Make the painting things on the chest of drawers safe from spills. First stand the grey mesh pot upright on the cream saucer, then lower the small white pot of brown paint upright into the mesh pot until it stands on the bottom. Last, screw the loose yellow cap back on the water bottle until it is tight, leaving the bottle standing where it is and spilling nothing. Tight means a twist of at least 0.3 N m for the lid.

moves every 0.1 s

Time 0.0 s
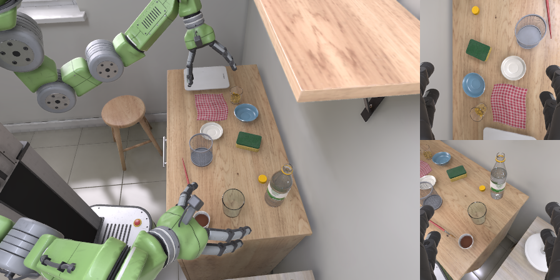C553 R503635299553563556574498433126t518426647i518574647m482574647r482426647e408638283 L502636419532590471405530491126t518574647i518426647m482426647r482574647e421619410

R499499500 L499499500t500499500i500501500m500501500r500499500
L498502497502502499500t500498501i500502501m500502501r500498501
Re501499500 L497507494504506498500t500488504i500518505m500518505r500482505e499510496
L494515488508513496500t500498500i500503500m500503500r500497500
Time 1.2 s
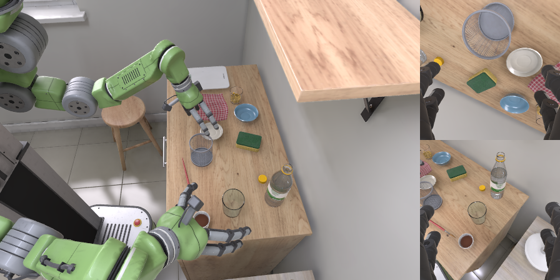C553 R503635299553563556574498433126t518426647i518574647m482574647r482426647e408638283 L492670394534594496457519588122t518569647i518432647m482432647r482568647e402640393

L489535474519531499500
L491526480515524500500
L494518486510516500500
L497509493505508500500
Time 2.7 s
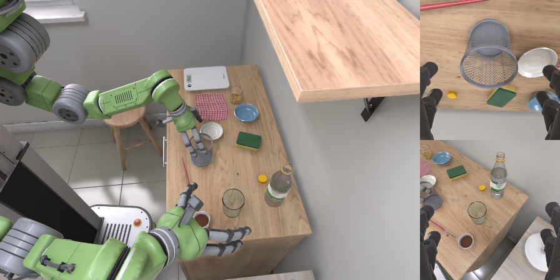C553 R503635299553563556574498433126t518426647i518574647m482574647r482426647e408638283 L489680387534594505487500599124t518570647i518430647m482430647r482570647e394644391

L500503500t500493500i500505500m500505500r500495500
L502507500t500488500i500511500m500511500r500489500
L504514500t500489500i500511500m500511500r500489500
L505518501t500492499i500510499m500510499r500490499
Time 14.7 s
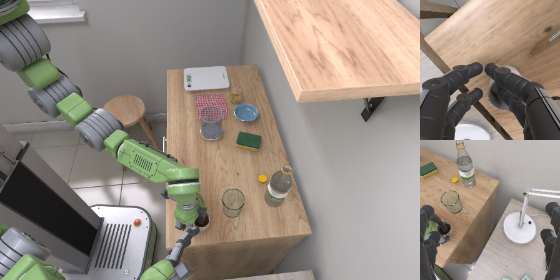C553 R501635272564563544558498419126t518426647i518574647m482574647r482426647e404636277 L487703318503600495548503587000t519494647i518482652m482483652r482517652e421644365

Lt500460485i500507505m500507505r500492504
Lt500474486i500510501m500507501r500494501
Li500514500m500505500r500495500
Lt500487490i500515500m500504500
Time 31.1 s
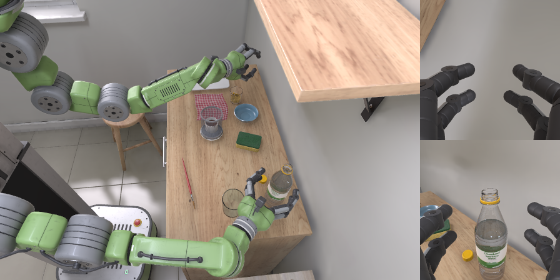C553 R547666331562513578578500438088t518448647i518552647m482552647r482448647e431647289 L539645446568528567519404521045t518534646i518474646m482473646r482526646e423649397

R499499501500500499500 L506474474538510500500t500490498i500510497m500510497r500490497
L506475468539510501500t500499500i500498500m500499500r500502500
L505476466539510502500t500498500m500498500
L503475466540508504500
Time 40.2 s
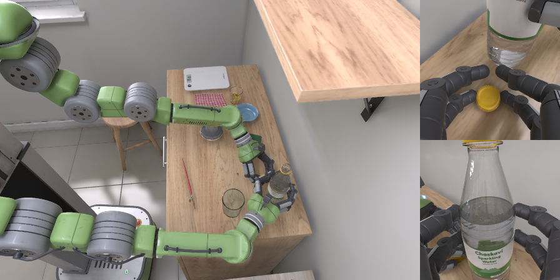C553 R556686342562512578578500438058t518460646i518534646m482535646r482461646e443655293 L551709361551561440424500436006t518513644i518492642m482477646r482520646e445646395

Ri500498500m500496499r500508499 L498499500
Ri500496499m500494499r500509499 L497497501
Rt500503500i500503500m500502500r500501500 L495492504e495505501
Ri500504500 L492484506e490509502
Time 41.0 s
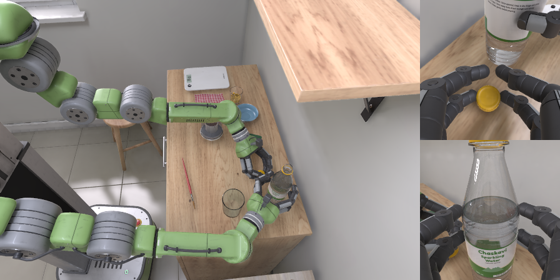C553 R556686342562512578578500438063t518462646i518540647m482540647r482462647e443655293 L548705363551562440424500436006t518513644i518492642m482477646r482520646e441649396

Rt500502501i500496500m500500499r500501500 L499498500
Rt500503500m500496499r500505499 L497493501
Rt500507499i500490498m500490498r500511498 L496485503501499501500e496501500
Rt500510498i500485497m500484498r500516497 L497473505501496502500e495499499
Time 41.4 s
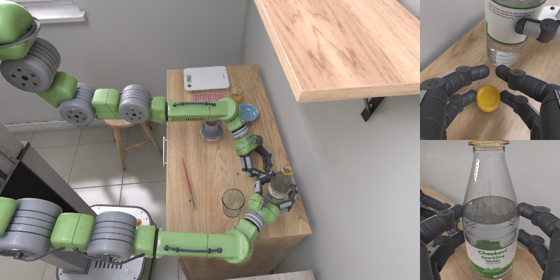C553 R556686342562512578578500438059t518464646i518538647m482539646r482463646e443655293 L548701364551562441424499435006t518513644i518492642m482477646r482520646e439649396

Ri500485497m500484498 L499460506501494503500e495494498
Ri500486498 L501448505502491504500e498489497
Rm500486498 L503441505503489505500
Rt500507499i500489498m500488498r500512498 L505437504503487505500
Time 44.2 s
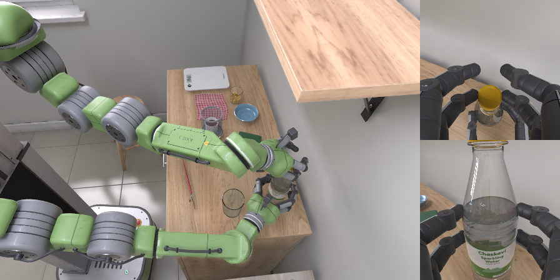C553 R556686342562512578578500438056t518465646i518537646m482537646r482464646e443655293 L559650344570562536545500411022t518519647i518481646m482479647r482522647e447626357

Rt500506499i500490499m500489498r500511498
Rt500504499i500492499m500491499r500509499 L498499502m500510496r500488497
Rt500503499i500495499m500494499r500506499 Lm500511496
Rt500502500i500496500m500495500r500505500 Lr500487496
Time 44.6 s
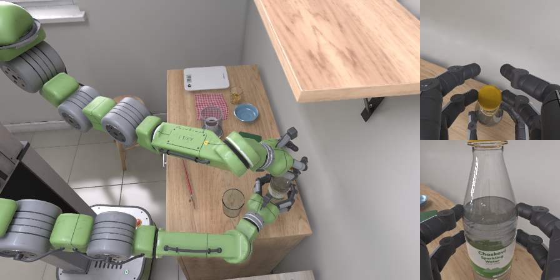C553 R556686342562512578578500438056t518465646i518537646m482537646r482464646e443655293 L559650344570562535545500411022t518519647i518481646m482479647r482522647e447626357

L498500501
Rt500504500i500493499m500492499r500508499 L498501501m500512496r500486496
Rt500506499i500490499m500489499r500511498 L498503500
Rt500507499i500489498m500488498r500512498 L497506500
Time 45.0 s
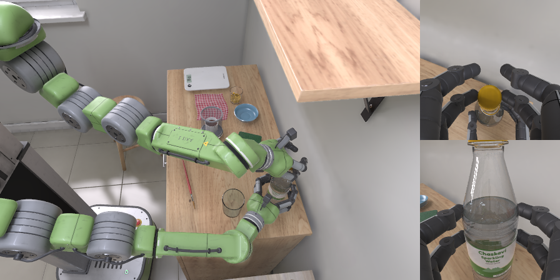C553 R556686342562512578578500438057t518465646i518537646m482538647r482464647e443655293 L558651344570562535545500411022t518519647i518481646m482479647r482522647e446626357

L497508500m500513496r500485495
Rt500505499i500491499m500490499r500510499 L497508500
Rt500504499i500493499m500492499r500508499 L498506501m500514496
Rt500503499i500495499m500494499r500506499 L498505501r500484495
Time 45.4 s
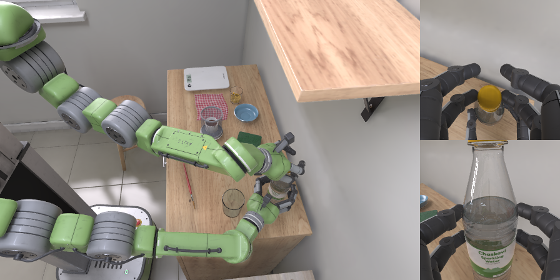C553 R556686342562512578578500438056t518465646i518537646m482538646r482464647e443655293 L558655344570562535545500411022t518519647i518481646m482479647r482522647e446628357

Rt500502500i500495500m500495499 L499503501
Rt500504500i500494500m500493499r500507499 L499501501500504500500m500515495
Rt500506499i500491499m500490499r500510498 L498499501500509500500r500483494
Rt500508499i500489499m500488499r500513498 L498500502500516500500
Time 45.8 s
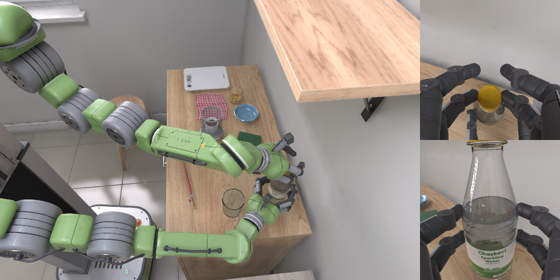C553 R556686342562512578578500438056t518464646i518537647m482538646r482464646e443655293 L558656343573562529537500407022t518519647i518481646m482479647r482521647e445631359

Rt500507499m500489499r500512498 L498500502500523500500m500516495
Rt500506499i500491499m500490499r500510499 L499500502500528500500r500482494
Rt500504499i500493499m500492499r500508499 L499500502500530500500
Rt500503499i500495499m500494499r500506499 L499499502500531500500
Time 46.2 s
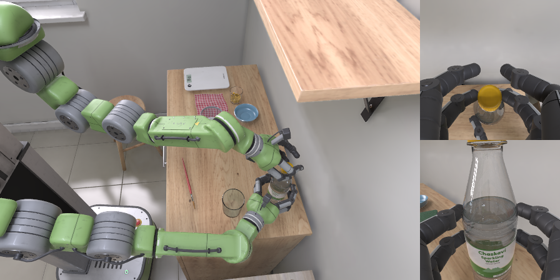C553 R556686342562512578578500438056t518464646i518537647m482538646r482464646e443655293 L558656343579562500499500400023t518519647i518481646m482479647r482521647e440639368

Rt500502499i500496499m500495499r500505499 L499499501500531500500m500517494r500481493
Rr500506499 L500499501500531500500
Rt500506500i500493499m500492499r500509499 L500499501500531500500
Rt500509499i500488498m500487498r500514498 L500499501500531500500m500518494r500480492
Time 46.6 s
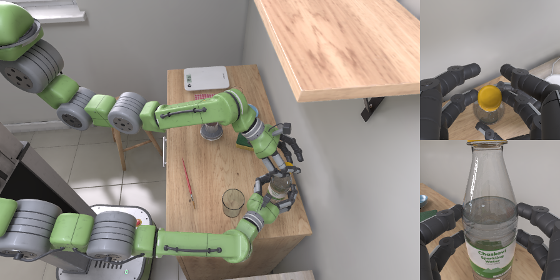C553 R556686343562512578578500438057t518464646i518537646m482538646r482464646e443655293 L558656342571562467457501410023t518519647i518481646m482479647r482521647e440640378

L499500501500531500500
Rt500507499m500488499r500512498 L499500501499531500500
Rt500505499i500491499m500490499r500509499 L499499501499532500500r500479492
Rt500503499i500494499m500493499r500506499 L500499501500531500500m500519494
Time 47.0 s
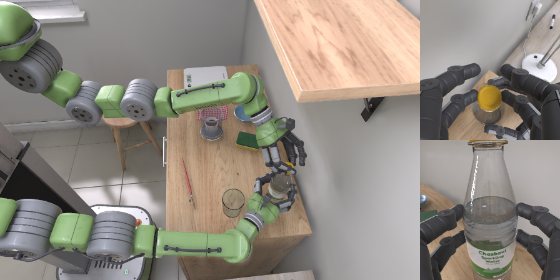C553 R556686343562513578578500438056t518465646i518537646m482538646r482464646e443655293 L558656341550562439423500436023t518519647i518481646m482479647r482521647e449634385

Rt500501500i500497500m500496500r500504500 L499499501500530500500
Ri500497500m500497500r500503500e502497500 L498499501500525501500e533466510
Rt500502500i500495500m500494500r500505500 L498499501500518501500m500520493r500478492
R497498500t500506499i500490499m500490499r500510499 L497498500500511500500
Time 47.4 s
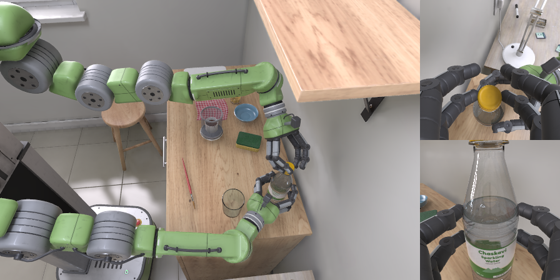C553 R556686342562513578578500438058t518464646i518538647m482538646r482463647e443655293 L558656341529562427407500463023t518519647i518481646m482479647r482521647e461622389

Rt500508499i500487498m500487498r500513498e502497500 Le508491502
hold
Rt500506499i500490498m500489499r500511498 Lm500521493r500477491
Rt500504499i500493499m500492499r500508499
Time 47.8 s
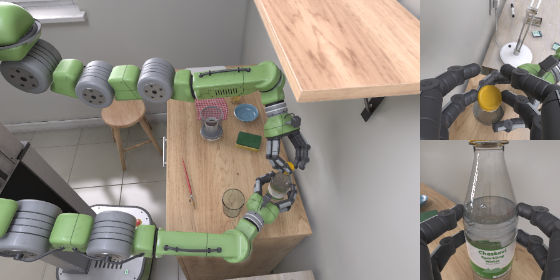C553 R556686343562513578578500438056t518465646i518537647m482538646r482464647e443654293 L558656341527562426406500465023t518519647i518481646m482479647r482521647e462620389

Rt500501500i500496500m500495500r500505500
Ri500497500m500497500r500503500 L497499500m500522492r500476491
R498498499t500500499i500498500
Rt500502499i500496499m500496500r500504499
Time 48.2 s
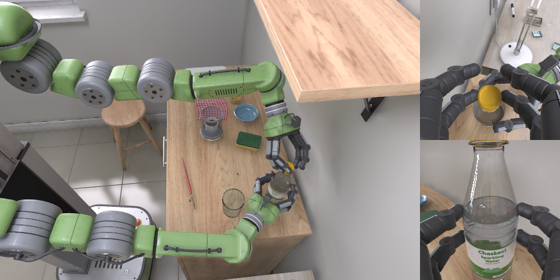C553 R556686342562513578578500438058t518464647i518538647m482538646r482463647e443654293 L558656341528562426406500465023t518519647i518481646m482479647r482521647e462620389

Rt500504499i500492498m500492499r500508498
Rt500508499i500487498m500487499r500513498 Lr500475490
Rt500509499i500487498m500486498r500514498 Lm500523491
Ri500487498r500514498 Lt500504500i500496500m500519492r500479491
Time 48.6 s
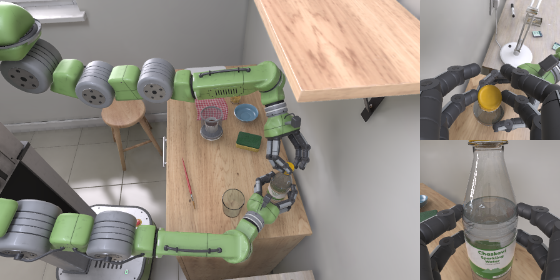C553 R556686342562513578578500438056t518465646i518537646m482537646r482464646e443654293 L558656341528562426406500465023t518519647i518481646m482479647r482521647e462620389

Rt500507499i500489498m500488498r500512498 Lt500509500i500492500m500514493r500484492
Rt500505499i500492499m500491499r500510499 Lt500508500m500512493r500485492
Rt500503499i500495499m500494499r500506499 Lm500511494r500486493
Rt500501500i500497500m500497500r500504500 Lm500510495r500487494
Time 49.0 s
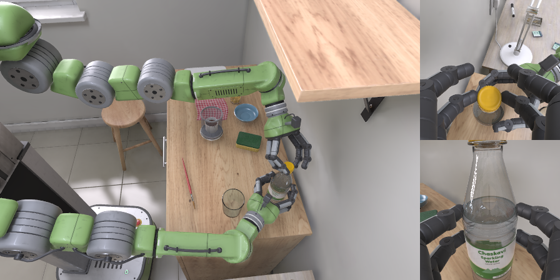C553 R556686342562513578578500438056t518464646i518537646m482537646r482464646e443654293 L558656341527562426406500465039t518528647i518473646m482478645r482521645e462620389

Lm500510496r500489495
Rt500503500i500495500m500495500r500506500 Lm500509497r500490496
Rt500507499i500490498m500489499r500512498 Lm500508498r500492497
Rt500509498i500487498m500487498r500514497 Lm500507498r500492498
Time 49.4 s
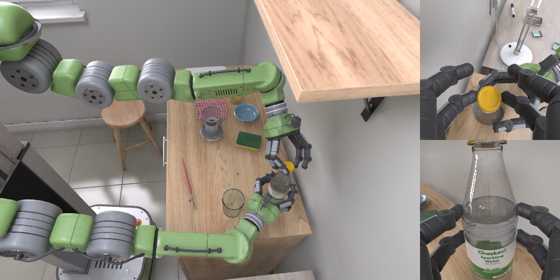C553 R556686342562513578578500438057t518464646i518537647m482538646r482464647e443654293 L558656341528562426406500465039t518528647i518473646m482478645r482521644e462620389

Ri500488498 Lm500506499r500494498
Rt500507499i500490498m500489499r500512498 Lm500505499r500495499
Rt500505499i500492499m500491499r500509499 Lm500504499r500495499
Rt500503499i500494499m500493499r500507499 Lm500503500r500497500
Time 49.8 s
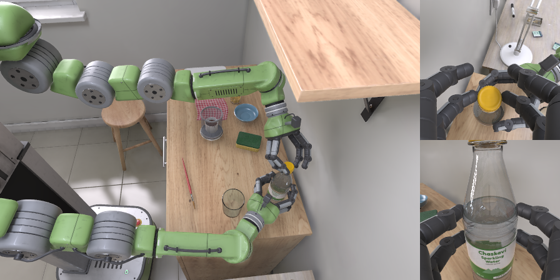C553 R556686342562513578578500438056t518465646i518537647m482537646r482464646e443654293 L558656341528562426406500465039t518528647i518473646m482478645r482522645e462620389

Rt500502500i500496500m500495500r500505500 Lm500502500r500497500
Lm500501500r500498500
R497498500t500504500i500495500m500494500r500506500 Lm500500501r500499500
Rt500506499i500491498m500490499r500510498 L497499500500498500500m500499500
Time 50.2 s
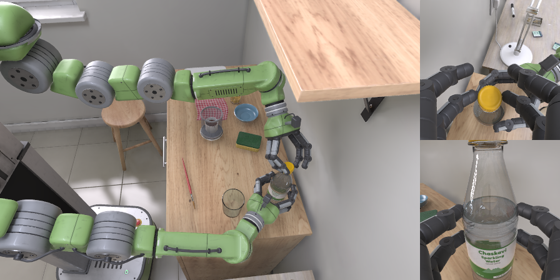C553 R556686342562513578578500438057t518464646i518538647m482538647r482464647e443654293 L558656341528562426406500465039t518528647i518473646m482477646r482523646e462620389

Rt500507499i500489498m500488499r500512498 L497499501499492500500m500498500r500501500
Rr500511498 L497500501498485499500m500497500r500501500
Rt500505499i500491499m500490499r500509499 L496500500498477498500m500496501r500502500
Rt500504499i500493499m500492499r500508499 L495500499497470497500
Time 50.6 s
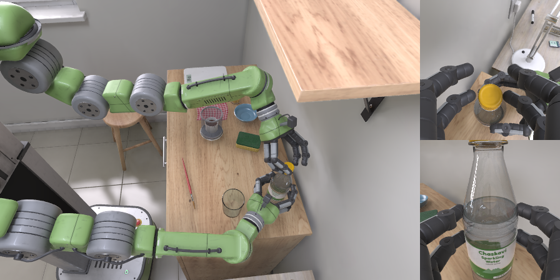C553 R556686342562513578578500438056t518465646i518537647m482538647r482464646e443654293 L558656342546560434418500442039t518528647i518473646m482474646r482525646e455632388

Rt500503499i500494499m500494499r500506499 L495499499496465497500r500502500
Ri500495499m500495499r500505499 L496500499497462496500
Rt500503500m500494499r500506499 L497500499498461496500r500502500
Rt500505500i500492499m500491499r500509499 L497500498499460497500
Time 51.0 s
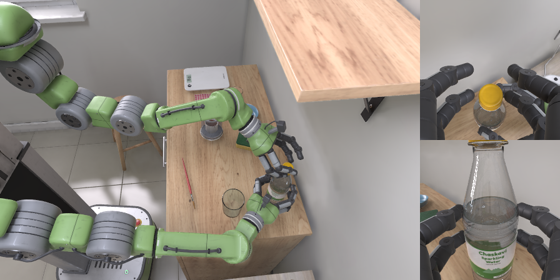C553 R556686342562512578578500438057t518464646i518537646m482538646r482464646e443654293 L558656342577554466459500409039t518528647i518473646m482473647r482527646e439647381

Rt500507499i500488498m500487498r500512498 L498500498499460498500
Rt500508499r500513498 L499500498500460499500
Rt500507499r500512498 L499501498501460500500
Rt500505499i500491499m500490499r500510499 L499499497501461500500
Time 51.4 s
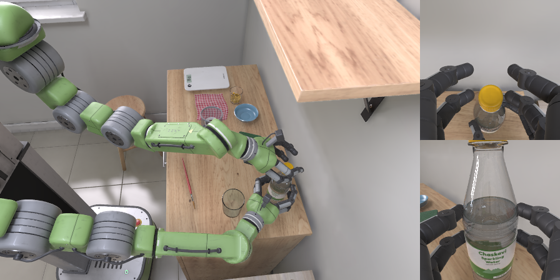C553 R556686342562512578578500438056t518465646i518537646m482538646r482464646e443654293 L558656343584554511514499401039t518528647i518473646m482473647r482527646e437645368

Rt500504499i500493499m500492499r500508499 L498499498501469499500
Rt500503500i500495500m500494500r500506500 L498498499501478499500
Rt500502500m500495500 L498500501501488500500
Rt500503499i500494499m500493499r500507499 L498499501
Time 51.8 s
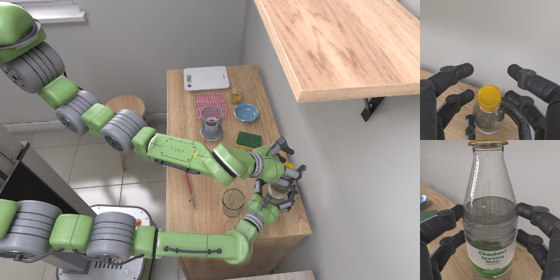C553 R556686342562512578578500438057t518464646i518537647m482538646r482464647e443654293 L558655343578553533539499408039t518528647i518473646m482473647r482527646e441638359

Rt500504499i500492499m500492499r500508499
Rt500505499m500491499r500509498
Rt500507499i500490499m500489499r500511498 Lt500498500i500501500m500503500r500499500
Lt500495500i500504501m500505500r500496501
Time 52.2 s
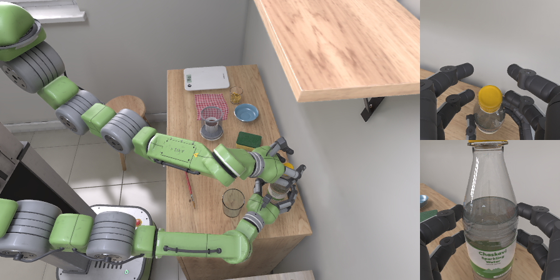C553 R556686342562512578578500438056t518465646i518537646m482538646r482464647e443654293 L558656343578553534540500408039t518528647i518473646m482473647r482527646e442638358

Rt500506499 Li500504500m500505500
Rt500505500i500491499m500491499r500509499 Lt500495500i500505500m500505500r500496500
Rt500504500i500493499m500492499r500508499 Lt500496500i500505500m500504500r500495500
Ri500494499m500493499r500507499 Lt500497499i500505499m500505498r500494498
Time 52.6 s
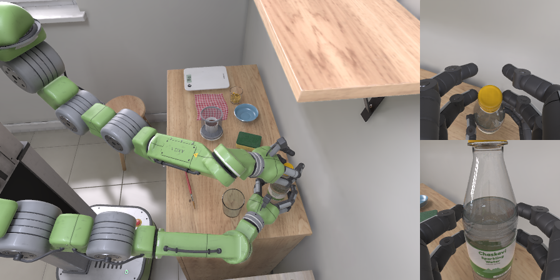C553 R556686342562512578578500438056t518465646i518537647m482538646r482464647e443654293 L558656343578553534540500408026t518521647i518479647m482478647r482523647e442638358

Rt500503499i500495499m500494499r500506499 Lt500495498i500509497m500510496r500490497
Ri500496499m500495499 Lt500493497i500512496m500515495r500486495
Li500510496
Rt500505500i500492499m500491499r500509499 L498499501500505500500i500506498
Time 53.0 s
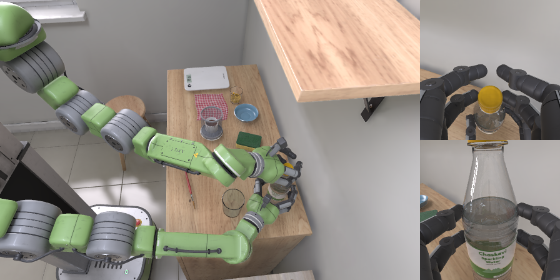C553 R556686342562512578578500438057t518464646i518538646m482538646r482464647e443654293 L558656343578553533539500408009t518514644i518490643m482479646r482522646e442638358

Rt500507499i500488498m500487498r500512498 L498499501500513500500
Rt500508499i500487498m500486498r500513498 L498500502500523500500i500500501
Ri500488499m500487499 L498500503500532500500t500506503i500490504m500501500r500497500
Rt500506499i500490499m500489499r500511498 L498500504500537500500r500496500
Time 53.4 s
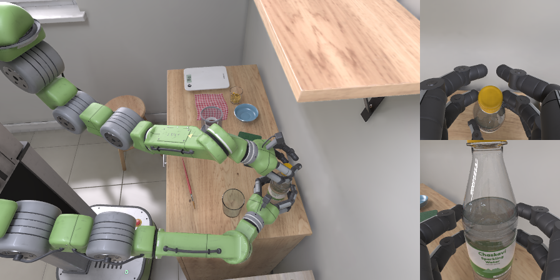C553 R556686342562512578578500438055t518465646i518536646m482537646r482464647e443654293 L558656343585553504505500400014t518516645i518487644m482479646r482523647e437645367

Rt500505499i500493499m500491499r500509498 L499500504500540500500i500491503m500502501
Rt500503500i500495500m500493500r500507499 L499501503500540500500r500494500
Ri500496500m500495500r500506499 L500501502500541500500r500494499
Rt500502500i500497500m500496500r500505500 L500501502499541501500m500504499r500493498
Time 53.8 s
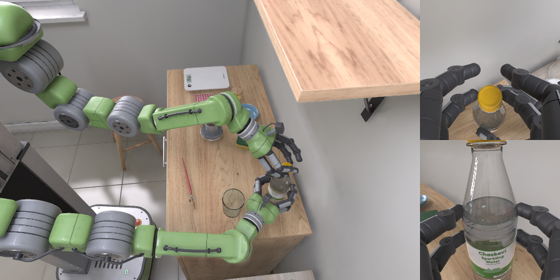C553 R556686342562512578578500438057t518464646i518537647m482538647r482464647e443654293 L557656342574553459451501413023t518520646i518481646m482478648r482523648e437647380

Rt500503499i500496499m500494499r500506499 L500501502499541501500r500493498
Rt500504499i500494499m500493499r500507499 L500501502500539500500m500505499r500493498
Rt500507499i500491498m500490498r500511498 L500500502500537500500r500492498
Rt500509499i500488498m500486498r500514498 L499500502500531501500m500506499
